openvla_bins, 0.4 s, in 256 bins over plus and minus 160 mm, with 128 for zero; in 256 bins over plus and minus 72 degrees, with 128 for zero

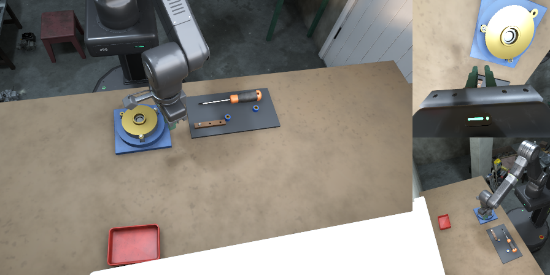R -100 -42 774, -6 47 88, -51 -77 38, 16. Base. Camera 750, 6 -47 -88

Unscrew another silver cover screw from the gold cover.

91 138 115 123 168 204 36 128 128 128
